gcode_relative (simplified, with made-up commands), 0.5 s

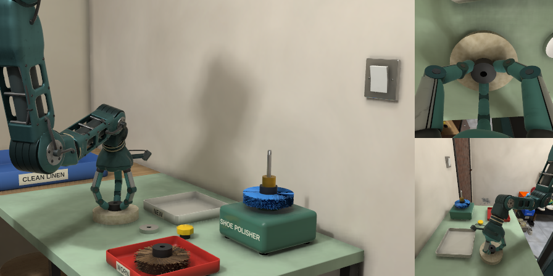R 259 344 43, 0 0 -100, -14 -99 0, 35, tips 0 -26 152, 22 13 152, -22 13 152. Base. Camera 305 -1165 479, 13 98 -17, 99 -13 1

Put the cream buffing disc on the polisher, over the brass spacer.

G91 G1 X1.7 Y-1.0 Z70.4 A0.0 B0.0 C0.0 S19.6
M100 (thumb) 0.0 -2.8 1.3
M100 (index) 3.0 1.9 1.8
M100 (middle) -3.0 1.5 1.6
